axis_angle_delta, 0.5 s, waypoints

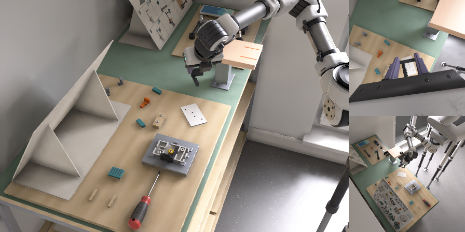R 696 -48 1035, 29 -41 -87, -83 -56 -1, 39. Base. Camera 402 960 1841, 25 -67 -70, -94 -34 0

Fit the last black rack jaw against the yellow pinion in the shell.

position: 0.1 18.3 -6.6; rotation: 0.02 0.00 -1.00 32.0; gripper: 0.0
